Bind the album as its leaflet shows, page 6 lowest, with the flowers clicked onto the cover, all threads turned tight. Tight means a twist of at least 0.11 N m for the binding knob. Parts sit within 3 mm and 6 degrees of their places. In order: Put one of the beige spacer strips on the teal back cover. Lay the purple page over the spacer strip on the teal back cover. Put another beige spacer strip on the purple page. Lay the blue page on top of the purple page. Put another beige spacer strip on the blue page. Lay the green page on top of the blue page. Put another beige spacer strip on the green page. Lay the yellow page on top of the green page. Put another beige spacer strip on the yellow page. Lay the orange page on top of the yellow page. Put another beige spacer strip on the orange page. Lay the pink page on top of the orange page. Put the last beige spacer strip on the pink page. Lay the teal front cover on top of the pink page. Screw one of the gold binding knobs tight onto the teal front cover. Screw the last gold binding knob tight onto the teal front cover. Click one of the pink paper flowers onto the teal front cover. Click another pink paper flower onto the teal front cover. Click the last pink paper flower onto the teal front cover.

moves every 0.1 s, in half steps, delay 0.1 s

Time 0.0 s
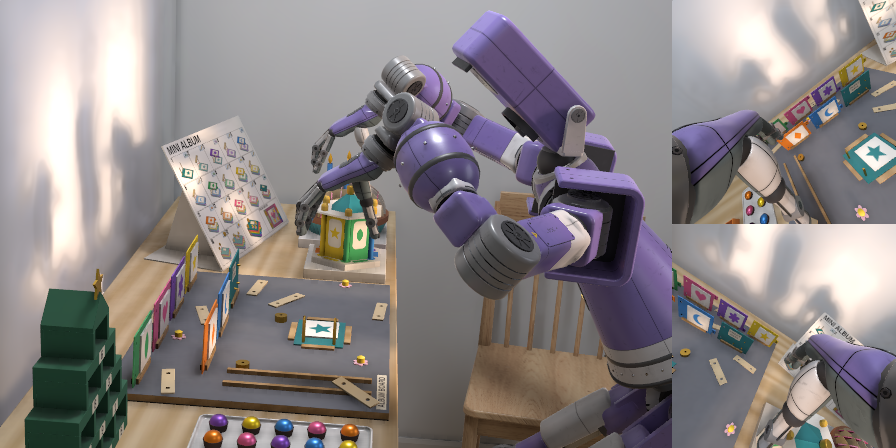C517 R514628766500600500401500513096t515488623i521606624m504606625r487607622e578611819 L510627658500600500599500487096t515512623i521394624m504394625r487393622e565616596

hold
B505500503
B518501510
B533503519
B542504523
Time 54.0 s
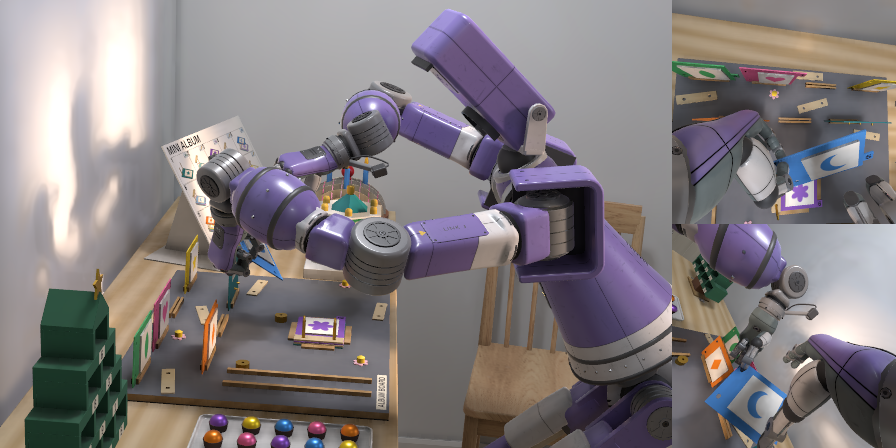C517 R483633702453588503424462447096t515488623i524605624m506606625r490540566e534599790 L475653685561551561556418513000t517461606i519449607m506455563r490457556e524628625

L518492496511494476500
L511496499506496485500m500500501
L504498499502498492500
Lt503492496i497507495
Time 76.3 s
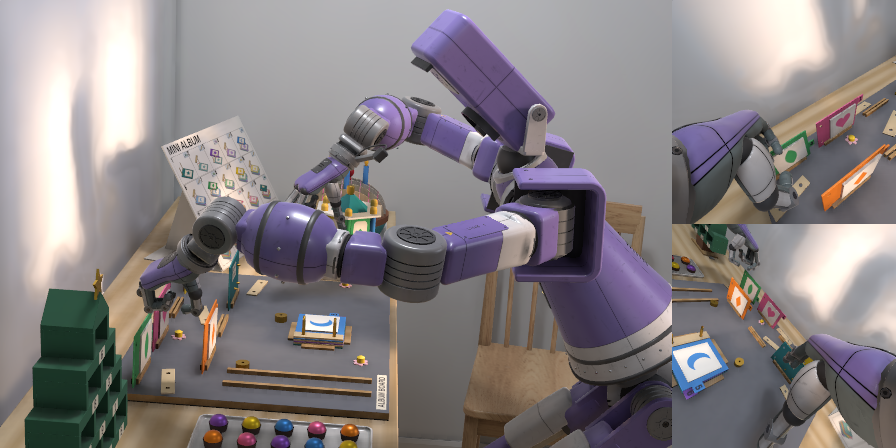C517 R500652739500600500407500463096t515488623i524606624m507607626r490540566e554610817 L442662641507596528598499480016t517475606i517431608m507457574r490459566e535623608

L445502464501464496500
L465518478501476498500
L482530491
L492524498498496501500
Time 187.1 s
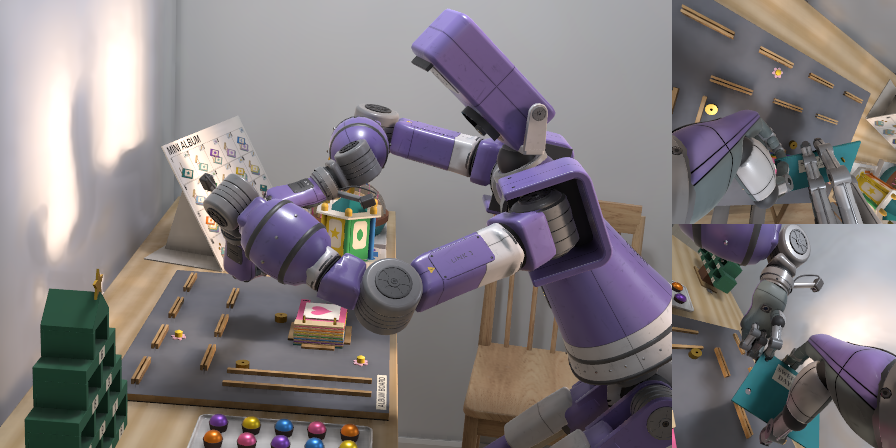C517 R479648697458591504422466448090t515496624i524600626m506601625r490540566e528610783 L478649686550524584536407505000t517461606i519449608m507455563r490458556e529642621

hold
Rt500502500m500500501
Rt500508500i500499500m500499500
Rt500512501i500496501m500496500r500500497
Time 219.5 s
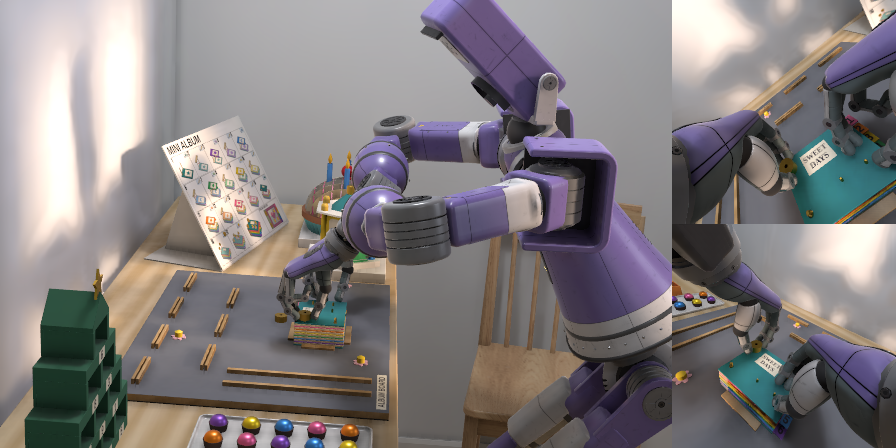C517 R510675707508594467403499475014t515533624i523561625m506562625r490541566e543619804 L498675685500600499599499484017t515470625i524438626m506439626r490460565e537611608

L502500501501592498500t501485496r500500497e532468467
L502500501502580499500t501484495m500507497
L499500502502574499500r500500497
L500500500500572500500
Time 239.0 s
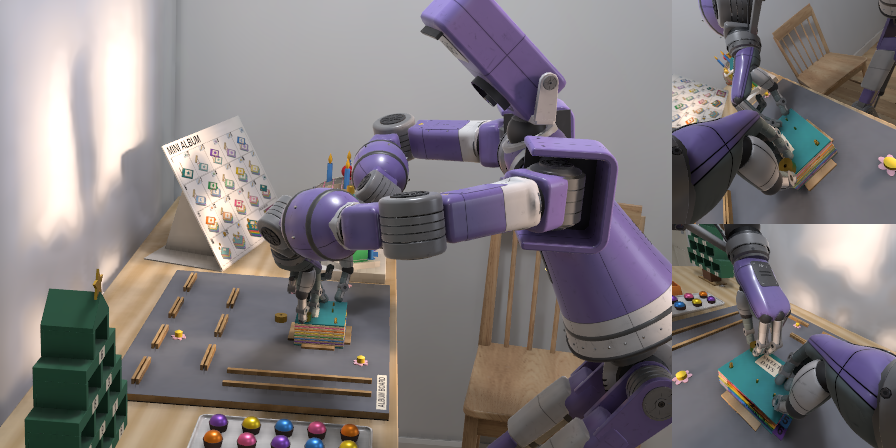C517 R510675707508594467403499474013t515533624i523561625m506561625r490541566e542618804 L498676685500600499464499407015t516469624i524438625m506438626r490458556e534611612

L502500501501614498500e450504594
L502500501500612500500
Rm500504501 L502502501499614502500e465496590
L502502501498614499500
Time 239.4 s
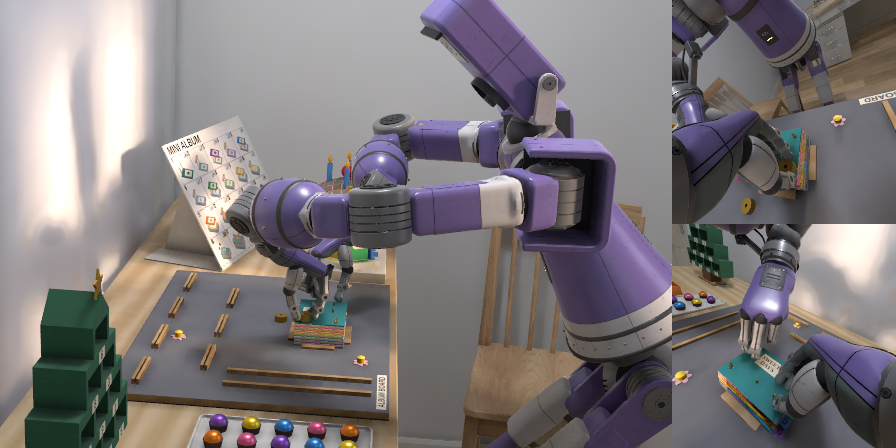C517 R510675707508594467403499475013t515533624i523561625m506561625r490541566e542618804 L498676685501600500407501464015t515470625i524439625m506439625r489457556e524612631

L501500498498614499500e481488569
L501500498498612501500
L501500498498608501500e493462540
L501500498498572501500
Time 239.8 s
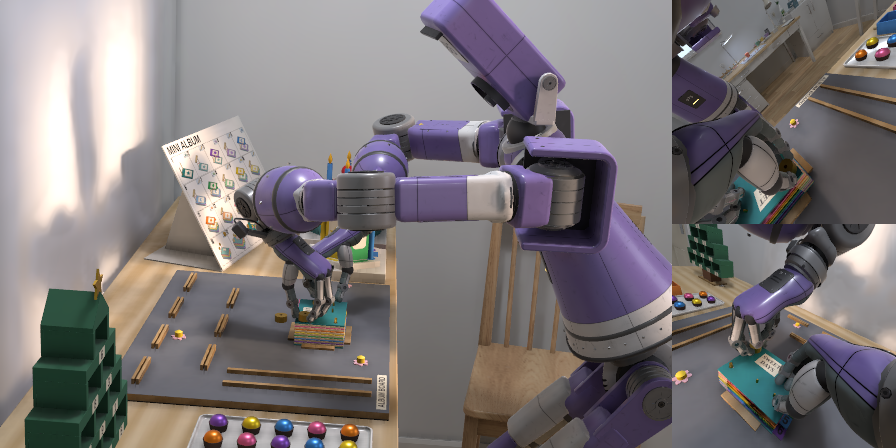C517 R510675707508594467403499474013t515533624i523561625m506561625r490541566e542618804 L498676685501600500411501545015t516470625i524439625m506439625r489457556e520611645

L501500498498528501500
Rm501503502
hold
Lt499487496i499504499m500505498
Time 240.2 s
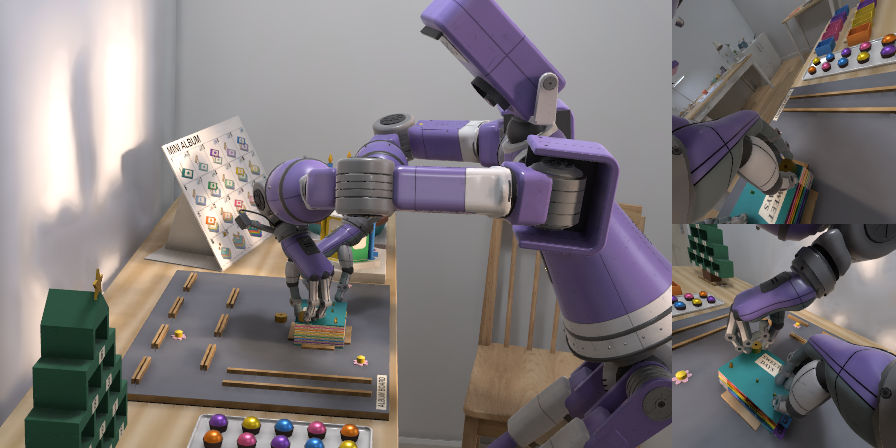C517 R510675708508594467403499475014t515533624i523561625m507562625r490541566e542618804 L498676685501600499430501571016t516470625i524439625m506439625r489457556e519606648

Rm500503502 L501502498499498502500t500495499i500501500m500502499
L501502498499490502500t500501500i500499500m500499500
L501502498499456502500t500501500m500499500e500506492
L501502498499416502500t500501500i500498500m500498500
L498500499499394502500t500502500i500497500m500497500e507514460
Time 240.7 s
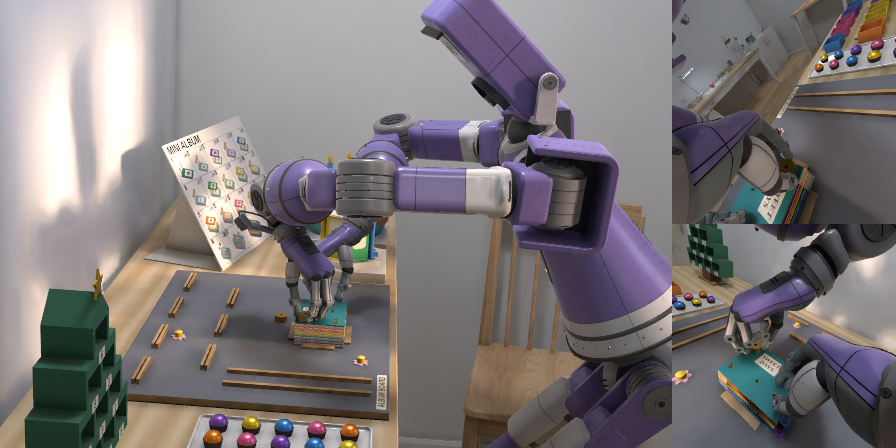C517 R510675708508594467403499475014t515533624i523561625m507562625r490541566e542618804 L498676685501600499420501561019t516472625i524438625m506438625r489457556e519607648

L498500499499386502500
L498500499499386502500e520506427
Rm499503502 L499502498500388500500m500499500r500501503
L499500498501386502500t500499500r500501505e536494406
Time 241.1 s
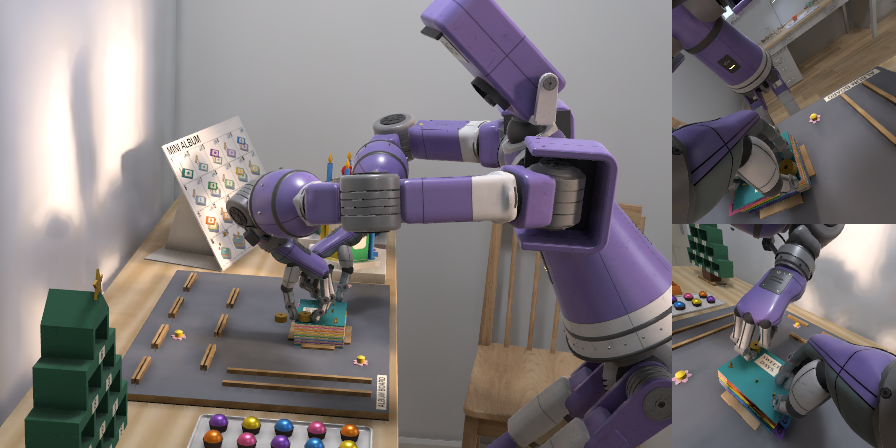C517 R510675708508594467403499475013t515533624i523561625m507561625r490541566e542618804 L498676685500600499401500484024t515474625i524435625m506435625r489457556e522610636

L500500500501384502500i500499500r501501505
L498500499499384502500r501501505e552484406
L498500499499388502500t500499499r500501505
L500500500501396502500r500501504e552470431
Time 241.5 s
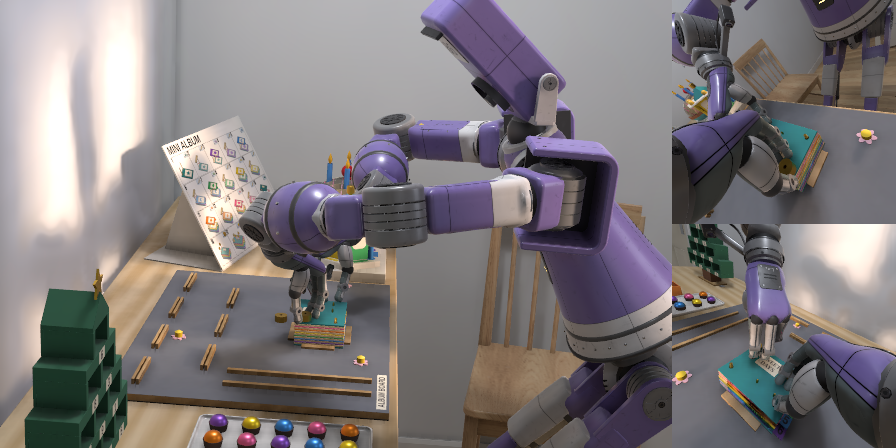C517 R510675707508594467403499475014t515533624i523561625m506562626r490541566e542618804 L498676685501600498448499415023t516473625i524434625m506435625r490459561e531608617

Rm501503501 L500500500501402502500
L500500500501416502500
Rm501502501e499502502 L500500500501432502500e518454486
L500500500502440501500
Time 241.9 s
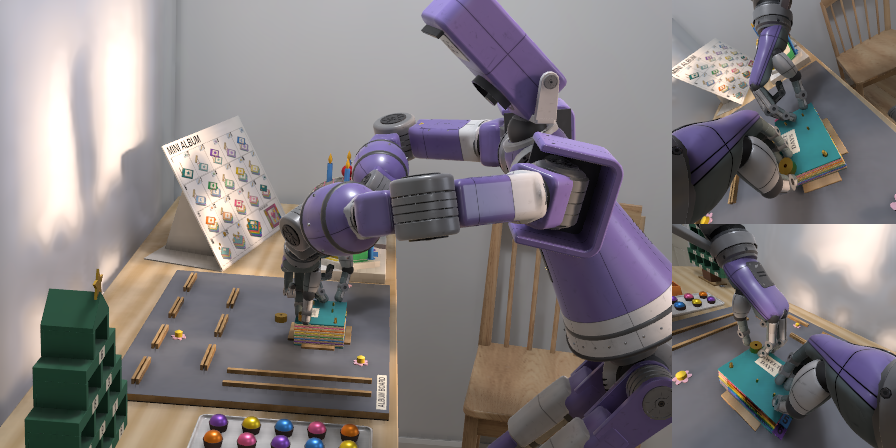C517 R510675707508594467403499475014t515533624i523561625m506562625r490541566e543618804 L498676685500600498518498402023t516472624i524434625m506434625r490460565e539601606

L502500501501444498500e507480496
Re500502500 L503500503501442498500e510522486
Re500502500 L500502500500434500500r500500501e510558480
Rm499502501 L496500499499424502500e506574485
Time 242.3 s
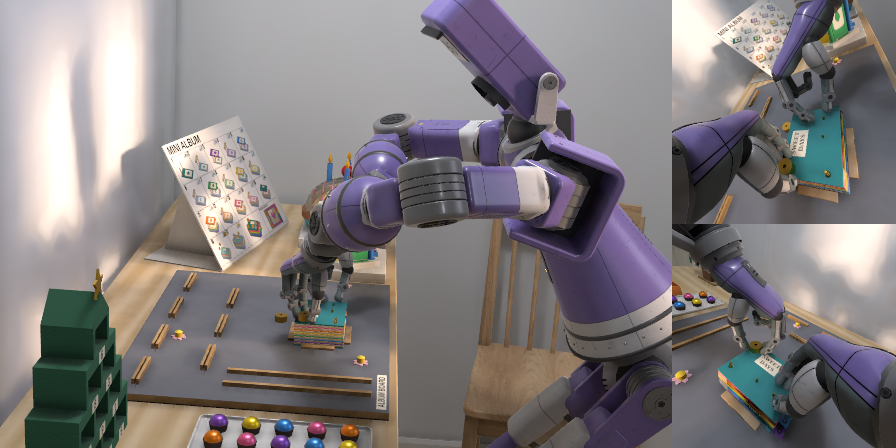C517 R510675708508594467403499475013t515533624i523561625m507561625r490541566e542618804 L498676685501600499557498418023t516472624i524434625m506434625r490460565e541597605

L495500496499416502500e492568506
L496500499499402502500
L498500501499408502500
L499498502499446504500
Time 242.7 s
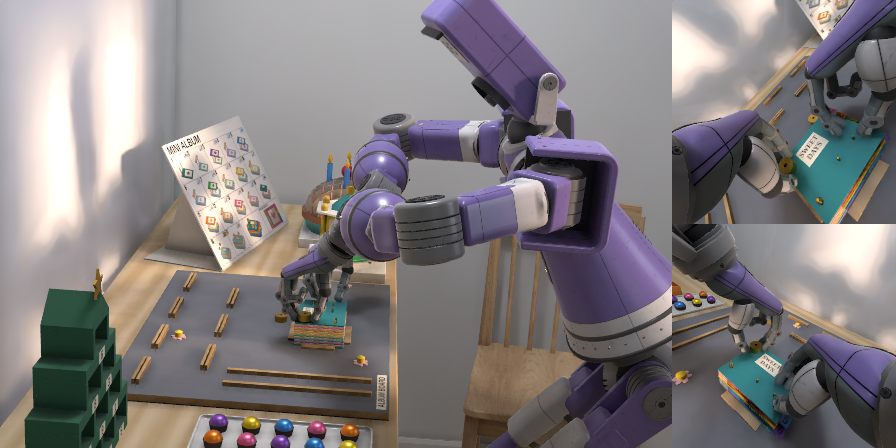C517 R510675707508594467403499475013t515533624i523561625m506561625r490541566e542618804 L498676685502600499594498467023t516472624i524434625m506434625r490460566e540610605

L500500500499482502500
R500504500501500498500
hold
hold
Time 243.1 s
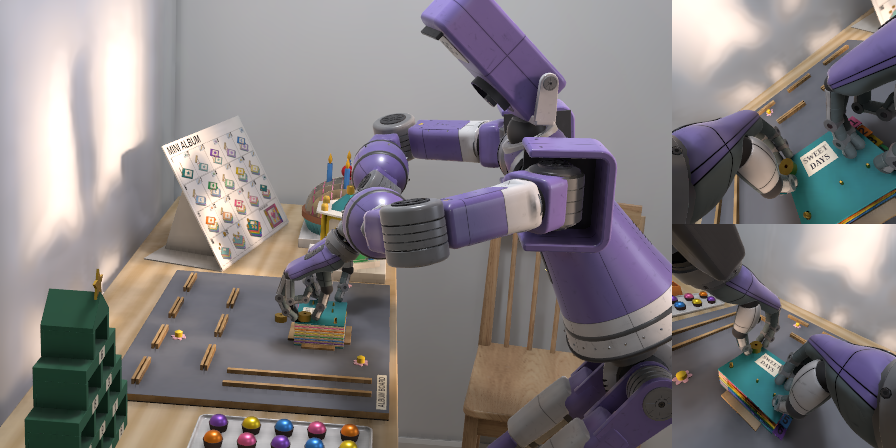C517 R510675707508594467403500474013t515533624i523561625m506561625r490541566e542618804 L498676685500600500600500491023t515473624i524434625m506434625r490460566e536612609

hold
Rm501502501 Li500501500m500502500
L499498502500502500500t500496500i500505500m500505500
L499498502500504500500m500505500
L500500500501504498500t500501500i500505500m500505500
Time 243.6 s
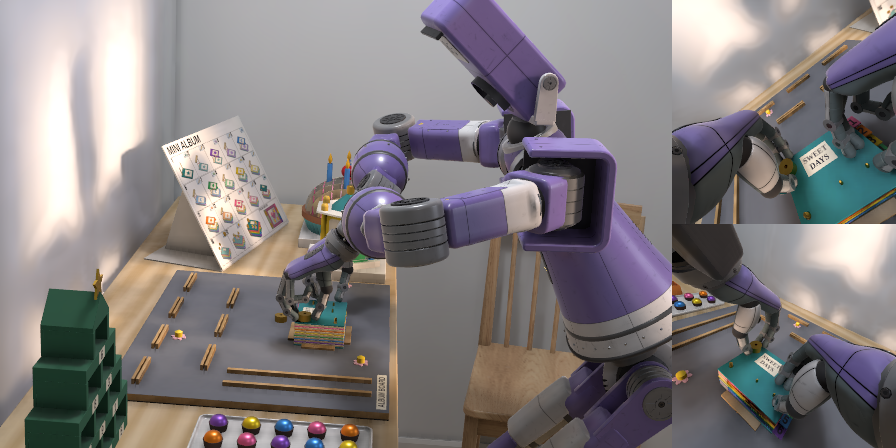C517 R510675708509594467403500474013t515533624i523561625m507561625r490541566e542618804 L498676685500600500599500490019t515472624i524437625m506437626r490460566e536612609

L498500499501506498500t500501500i500505500m500501500
Rm500503502 L500500500500516500500t501489497i499504498m500505497r500500499
L502502501500554500500t502477493i498508496m500509495r500500497
L502502501501590498500t503470489i497512495m499513494e539474457
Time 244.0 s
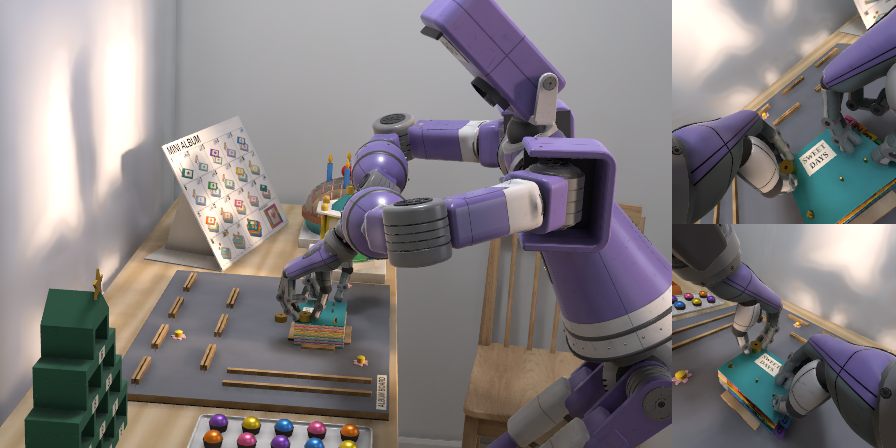C517 R510675708509594467403500474013t515533624i523561625m507561625r490541566e542618804 L498676685501600499598499479016t515471624i524439625m506439625r490460566e537612608

Rm499503502 L501500498501594498500r500500497e529462471
L500500500502580501500t502474490i498514495r500500497
L500500500502572501500
L500500500500570500500r500500497
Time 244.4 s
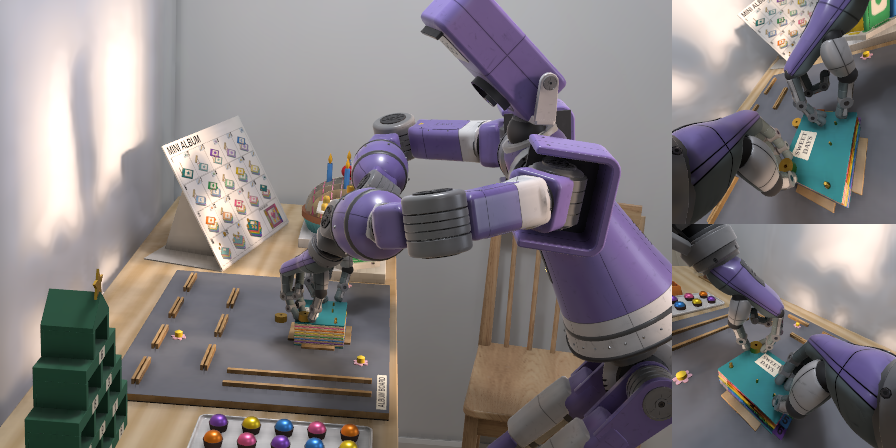C517 R510675707509594467403500474013t515533624i523561625m506561625r490541566e542618804 L498676685501600499565499424014t516469624i523438625m505440625r490460562e543606602

L499500502500566500500
L499500502500568500500t501475490r500499497e489528509
L499500502500572500500e486554515
L500500500501586498500
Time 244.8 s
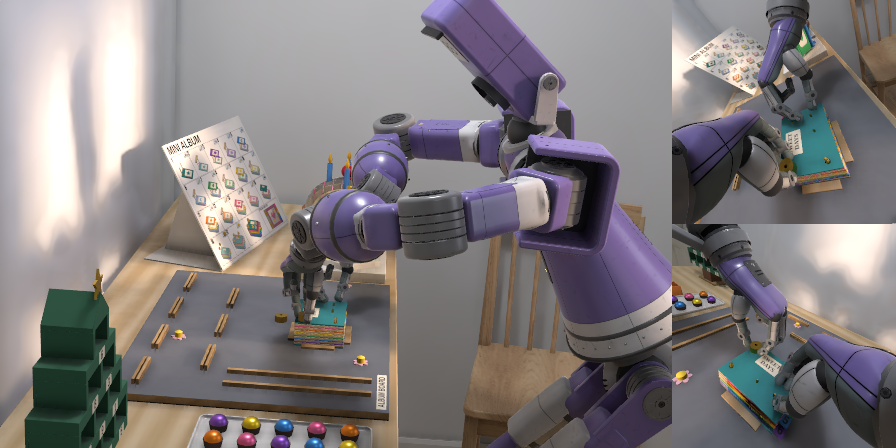C517 R510675707509594467403500474013t515533624i523561625m506561625r490541566e542618804 L498676685500600499520499402014t517469624i524438625m505441625r490459558e542607603

Rm501503501 L502500501501604498500t500474490m500511495r500499498
L502500501502614501500
L502500501502614501500
Rm500503502 L502500501500574500500
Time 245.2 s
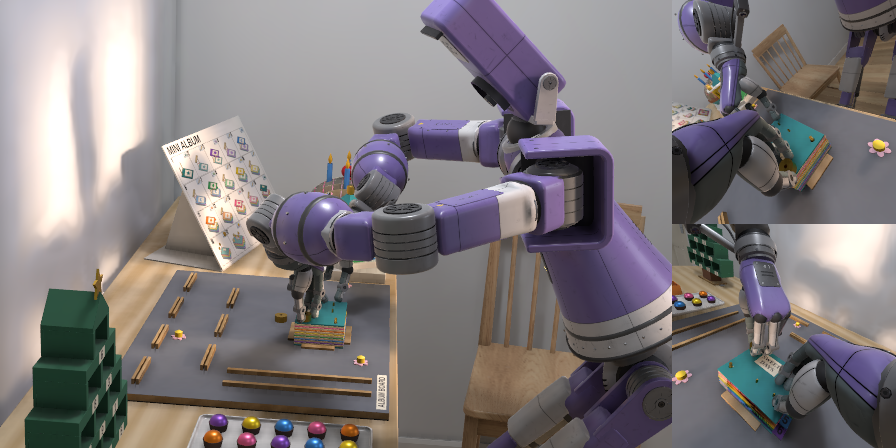C517 R510675707509594467403500474013t515533624i523561625m507561625r490541566e542618804 L498676685500600500447500415014t516469624i524438625m505440625r490458556e533616613

L502500501498532499500
Lt499474490r500499500
hold
Rm500504502 L500500500499504502500
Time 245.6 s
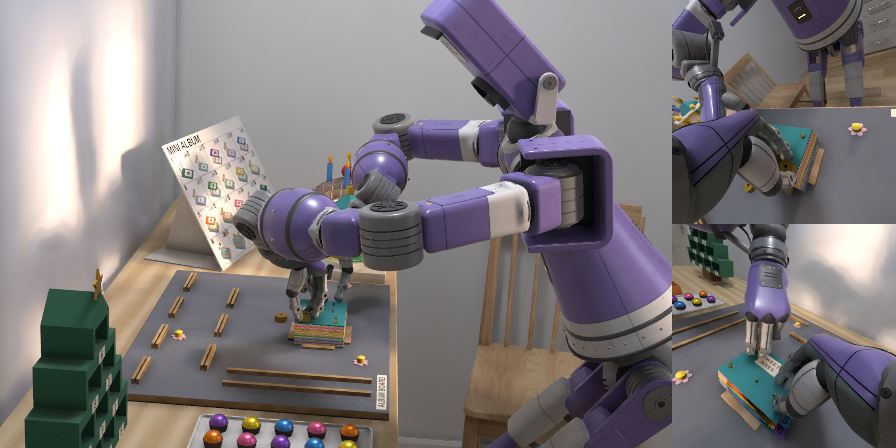C517 R510675707509594467403500474013t515533624i523561625m506561625r490541566e542618804 L498676685501600500428501431014t515469624i524439625m505440625r490457556e529618621

L500500500499536502500e484492529
L500500500498568499500
L500500500498558499500t500477491i498513495m501510495
Lt501474490i498514495m501511495
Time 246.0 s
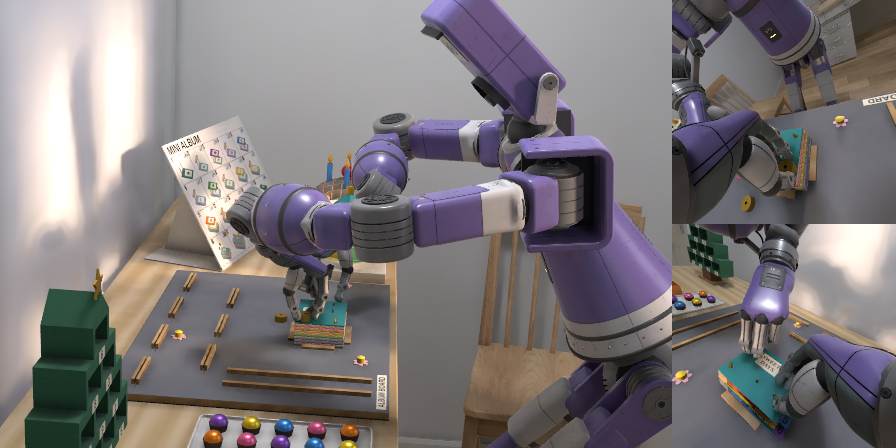C517 R510675708509594467403500474013t515533624i523561625m506561625r490541566e542618804 L498676685501600500410501456014t515469624i524439625m505441625r490457556e526617627

hold
Lt500477491i498513495m499510495
L501500498498504499500t501474490i497514495m499511495
L501500498500538500500
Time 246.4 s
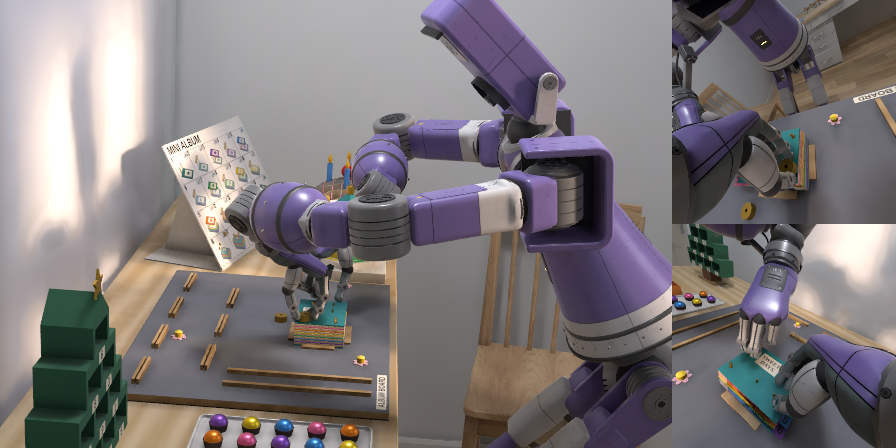C517 R510675707509594467403500474013t515533624i523561625m506561625r490541566e542618804 L498676685501600500408501461014t514469624i524439625m506440625r490457556e525617630

L500500500500570500500e482490551
L500500500500556500500
L501500498498524501500
hold
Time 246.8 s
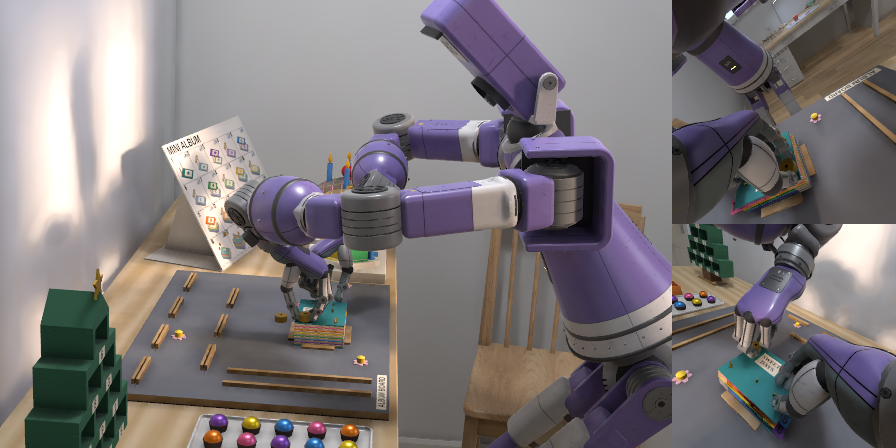C517 R510675708509594467403500474014t515533624i523561625m506562625r490541566e542618804 L498676685501600500400501495014t517469624i524439625m506441625r490457556e522616637

hold
L501500498500522500500
L501500498500542500500e491488526
L501500498500532500500t497474489
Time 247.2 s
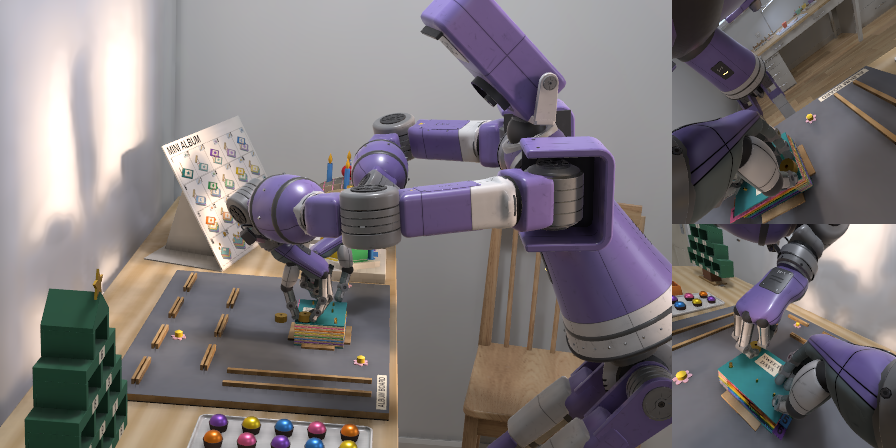C517 R510675707509594467403500474014t515533624i523561625m506562625r490541566e542618804 L498676685501600500400501506014t518469624i524439625m506442625r490457556e522616638

hold
hold
Rm499503502 L499500498498512499500t494474490i498515494m500508496
L501500498498520499500e497486512
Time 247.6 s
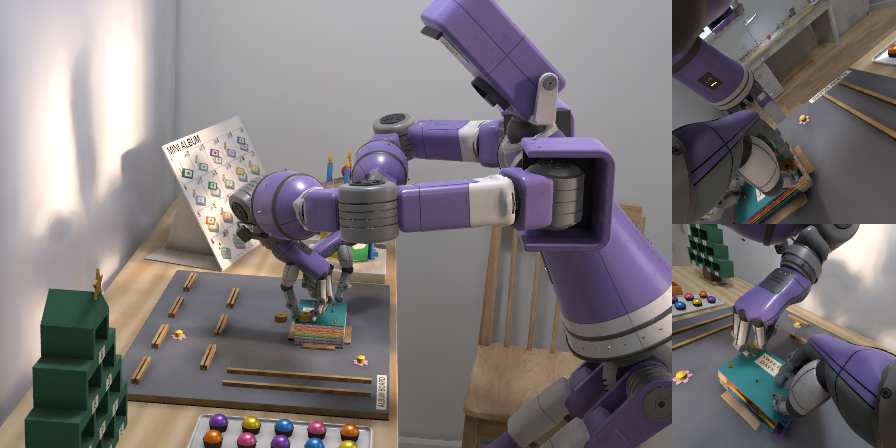C517 R510675707509594467403500474014t515533624i523561625m506562625r490541566e542618804 L498676685501600500401501517013t519469624i524439625m505442625r490457556e521614641

hold
hold
Rm500503501 L501500498500502500500
Lt493474490i497514495
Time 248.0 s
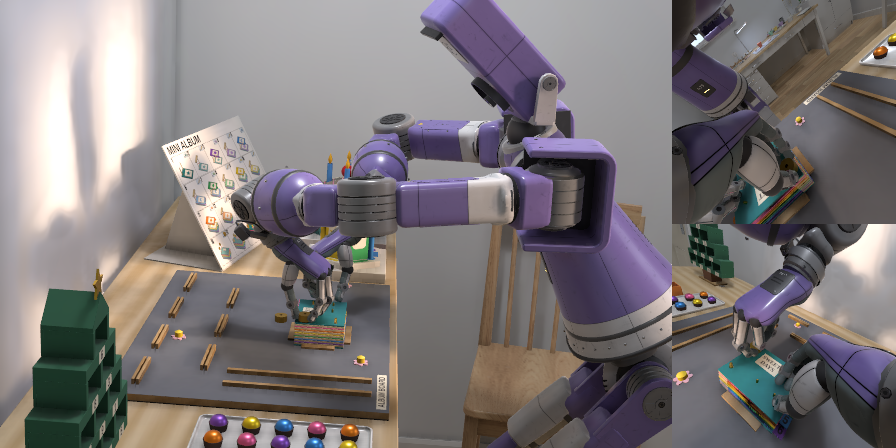C517 R510675707509594467403500474014t515533624i523561625m506562626r490541566e542618804 L498676685501600500403501525013t518469624i525439625m505442625r490457556e520613642

hold
hold
L501500498499510502500t492475489
L501500498499518502500
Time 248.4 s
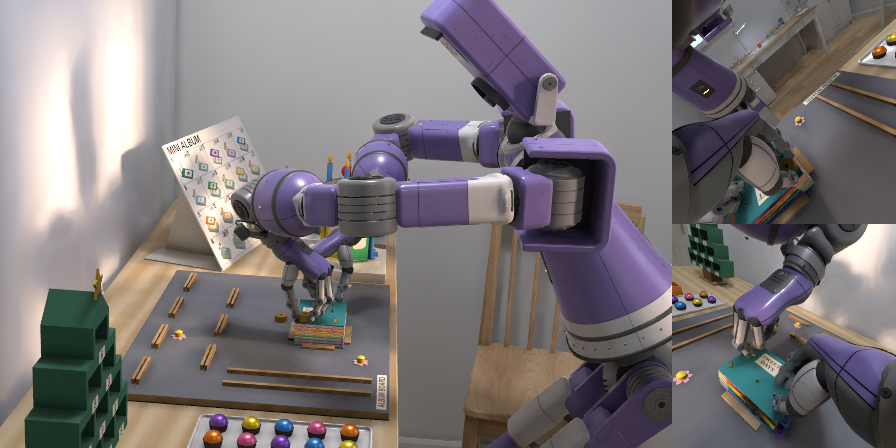C517 R510675707509594467403500474014t515533624i523561625m506562625r490541566e542618804 L498676685501600500403501526013t518469624i524439625m505442625r490457556e520613643

L501500498498514499500
Rm500502502
hold
hold
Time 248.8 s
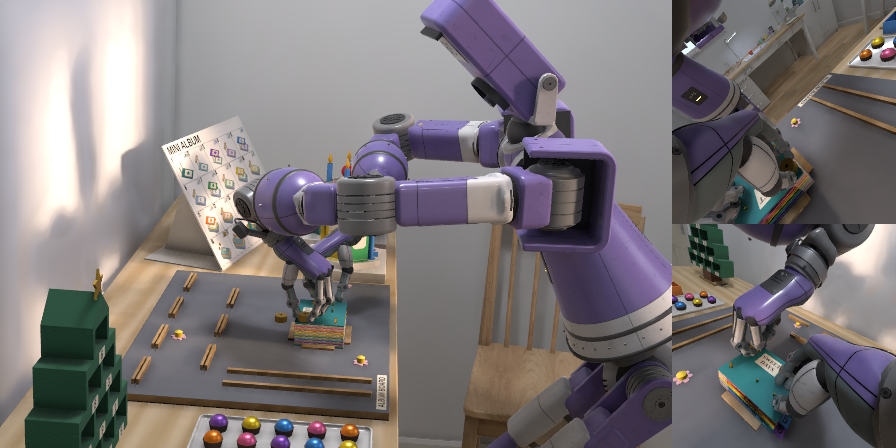C517 R510675707509594467403500474014t515533624i523561625m506562625r490541566e542618804 L498676685501600500406501533013t516469624i524439625m505442625r490457556e520613644

L501500498500510500500
L501500498500518500500e498486508
L501500498499514502500
hold
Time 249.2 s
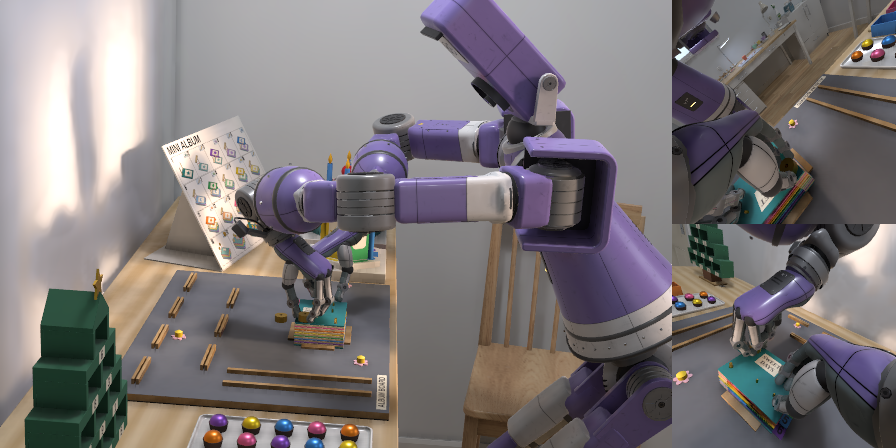C517 R510675707509594467403500474013t515533624i523561625m506561626r490541566e542618804 L498676685501600500408501540013t516469624i524439625m505442625r490457556e520612645

Rm500503501
L501500496500502500500
hold
R501502502 Lt495481493i498512495m501506497
R501488502 Lt498493498i499504499m500502499
R499470504m500502501 Lt500501500i500499500m500499500
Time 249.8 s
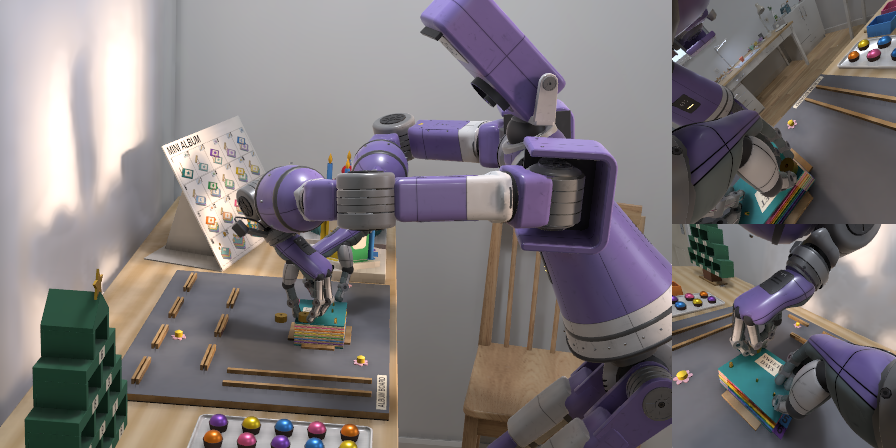C517 R510675708509594467403500474014t515533624i523561625m506563626r490541566e542618804 L498676685501600500409501541013t516469624i525439625m505442625r490457556e520611645

R494452515506498502500m500499500 Li500498500m500498500
R489444534511496505500m500498499 L499498498t499501500i500498500m500497500
R482446557519492507500m500498499 L499486498t499501500i500497500m500497500
R478450575525490507500 L500474500500498500500t499505500i500494500m500492500r500501502e500474500
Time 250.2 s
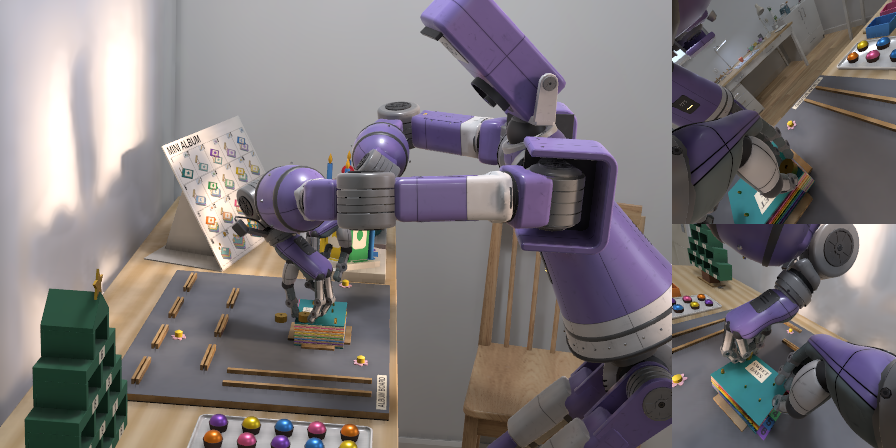C517 R508665713507596472404499473014t515533624i523561625m506563626r490541566e544612807 L498675685501600500409501541019t516472624i525437625m505439625r490457556e520611645

R475454578525490507500 L498466506500486500500t499507500i500493500m501490500r500501505e499464504
R478460573523492506500m500499500 L494468513500470500500t499504500i499495500m501492500r500501505e499474504
R481466563521494506500 L490482520500454500500m501497500r500501506
R482470551517494505500 L487496524500442500500r500501505
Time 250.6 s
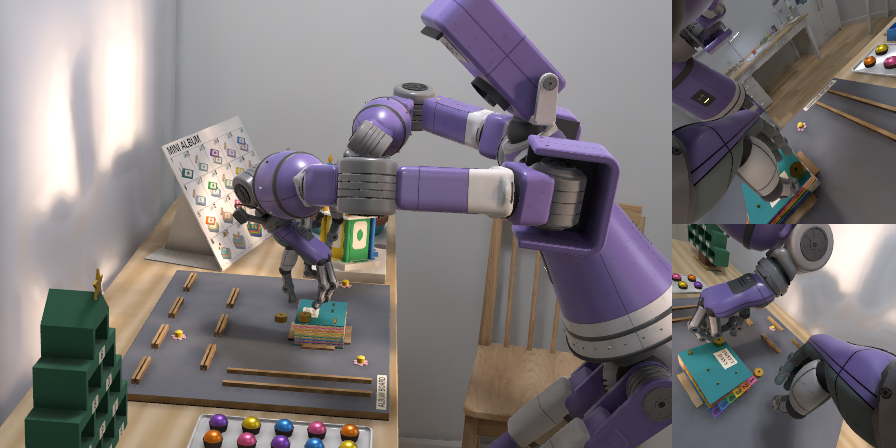C517 R503656730503599490406500466014t515533624i523561625m506562625r490541566e551602813 L497669687501600500404501527033t515477624i524430625m506429625r490458561e520605645

R487476540514494504500 L487504525500436500500r500501504
R492484531510496503500e514482508 L488506528500434500500e504506486
R495492517505498504500 L488504528500436500500e505510481
R496496505 L486504527500434500500e507512475
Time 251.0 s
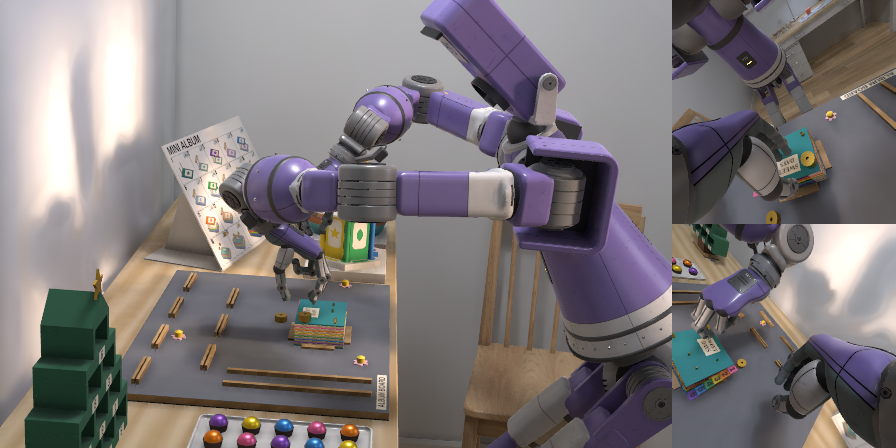C517 R500651738501600499407500463013t515533624i523561625m506561625r490541566e555598816 L495669693501600500402501480032t515477624i524429625m506430625r490460566e520607643

L487506525502434501500e506510469
L489504526501434502500e508502465
L489502526499434502500e510500463
L488502528500436500500e511494468
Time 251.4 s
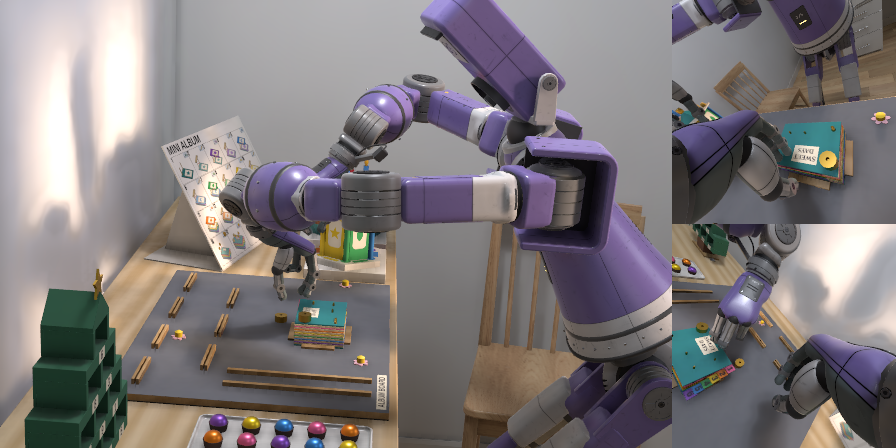C517 R500651739500600500407500463013t515533624i523561625m506561625r490541566e556597817 L492670698500600500423500436032t515477624i524429625m506430625r490460566e521609637

L488504528502434501500
L489504526502434501500
L489504524502436501500
L489504526500438500500e510480478
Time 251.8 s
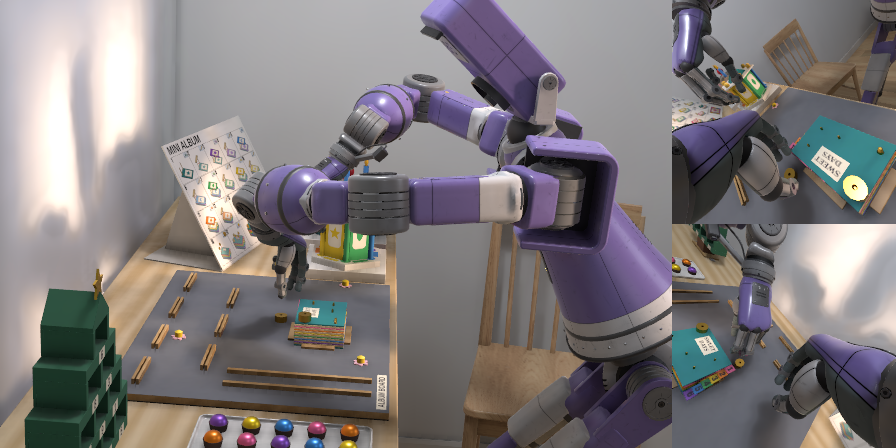C517 R500651739500600499407500463013t515533624i523561625m506561625r490541566e556597817 L489671704500600500463500407032t515477624i524429625m506430625r490460566e524608630

L489502524500444500500e505470491
L490506520501450502500
L493522517501458502500
L494538513500468500500
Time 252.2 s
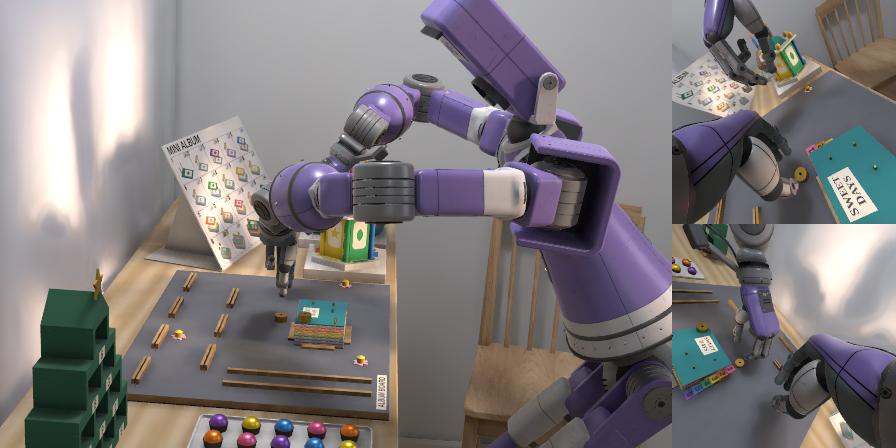C517 R500651739500600499407500463013t515533624i523561625m506561625r490541566e556597817 L487672709499600500503500400032t515477624i524429625m506430625r490460566e525603627

L496542507500484500500
L498540501500494500500
L500524500
hold
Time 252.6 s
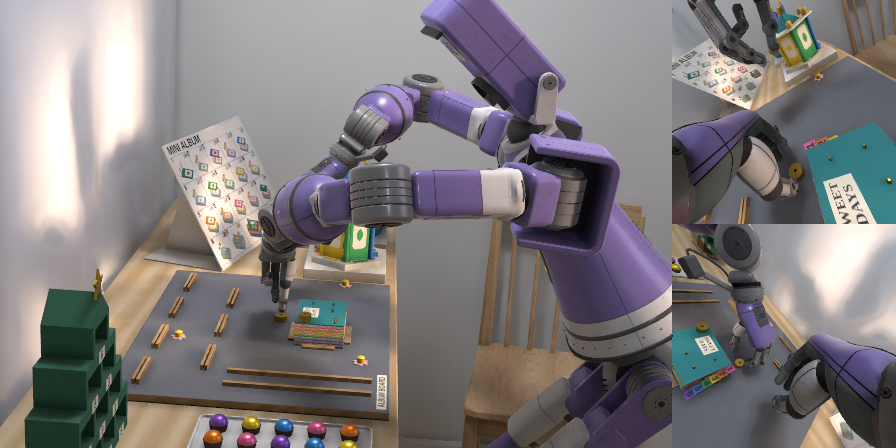C517 R500651739500600499407500463013t515533624i523561625m506561625r490541566e556597817 L486681710500600500514500401032t515477624i524429625m506430625r490460566e525604629

hold
L504508501
L503516503500498500500
L501522502e495506509
L500522500e495506509
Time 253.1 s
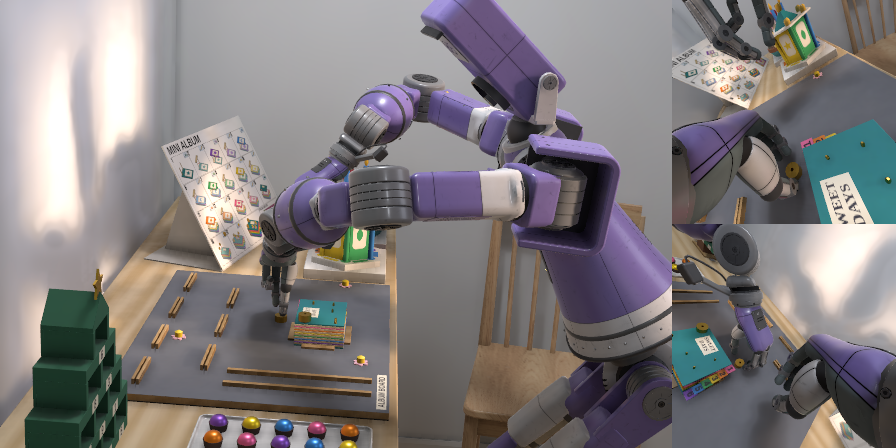C517 R500651739500600499407500463013t515533624i523561625m506561625r490541566e556597817 L487683711500600500515500401032t515477624i524429625m506430625r490460566e524606629

L500518500
L501514498
hold
L500502500
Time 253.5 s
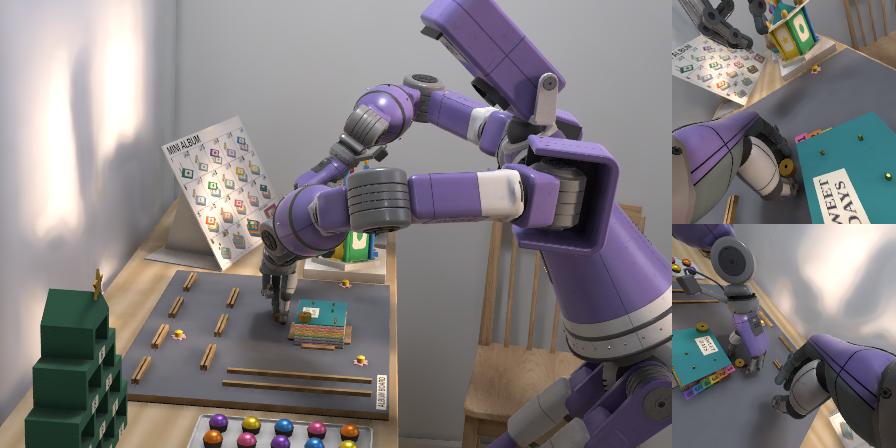C517 R500651739500600499407500463013t515533624i523561625m506561625r490541566e556597817 L487687711500600500515500401032t515477624i524429625m506430625r490460566e524607630

hold
hold
Lt500496500i500505500m500504500
hold
Lt500496500i500505500m500504500
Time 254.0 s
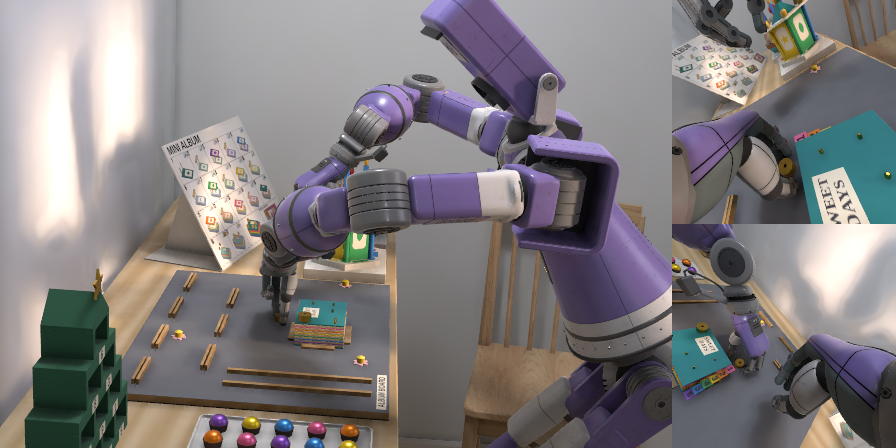C517 R500651739500600499407500463013t515533624i523561625m506561625r490541566e556597817 L487687711500600500515500401028t515475624i524432625m506432625r490460566e524607630

Lt500497500i500505500m500504500
Lt500497500i500505500m500504500
Lt500497500i500505500m500504500
Lt500496500i500505500m500504500
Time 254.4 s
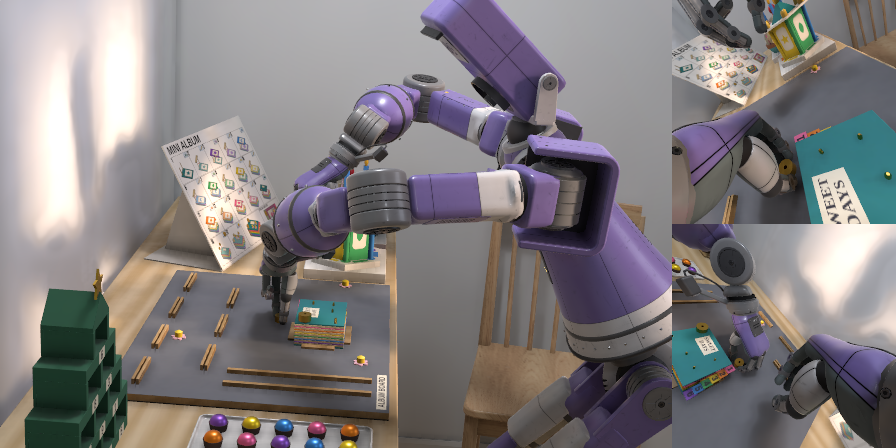C517 R500651739500600499407500463013t515533624i523561625m506561625r490541566e556597817 L487687711500600500515500401019t515472624i524438626m506437625r490460566e524607630

Lt500501500i500501500m500499500
Lt500495499i499502499m500501499
Lt501489497i499504498m500504498r500500497
Lt502485496i499507498m500506498
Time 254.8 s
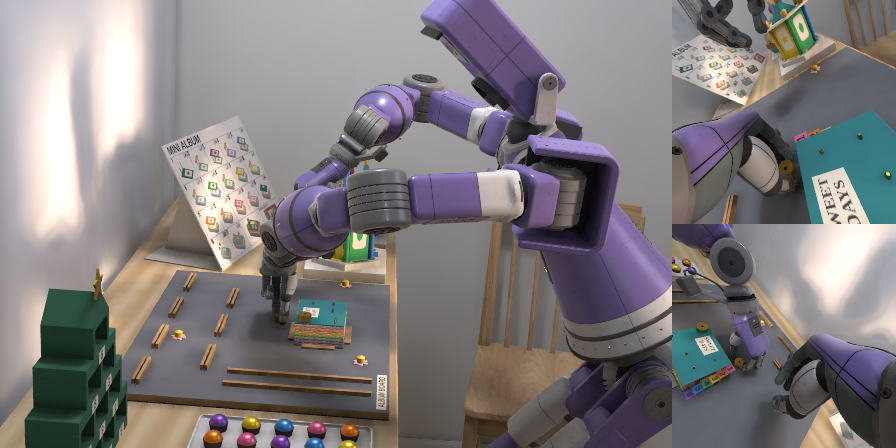C517 R500651739500600499407500463013t515533624i523561625m506561625r490541566e556597817 L487687711500600500515500401017t515471624i523439626m506437625r490460566e524607630

Lr500500497
L500490500i499507498m500507498r500500497
L500476500
L500454500r500500497
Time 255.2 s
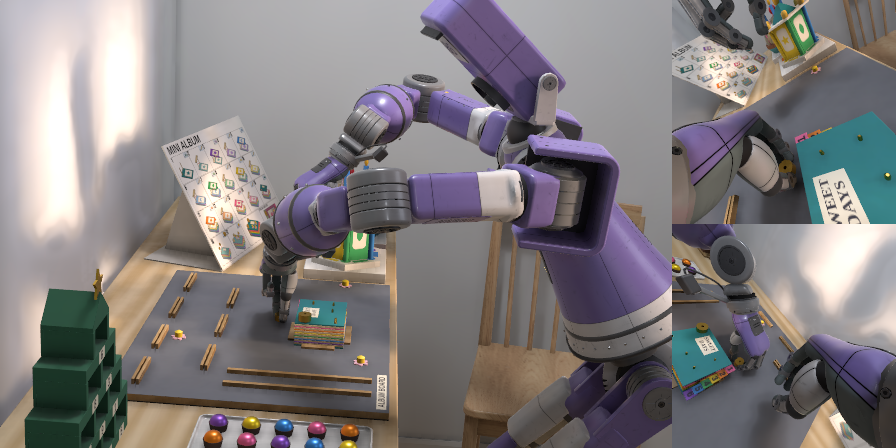C517 R500651739500600499407500463013t515533624i523561625m506561625r490541566e556597817 L487686711500600500515500401015t515469624i524440625m506438625r490459561e524607630

L501434498t501487496r500499497
R505506489497502497500 L515426483500490500500e515438475
R510518470491504495500 L537424462500476500500
R516530448485506496500 L554442440498464499500r500499498e553414436
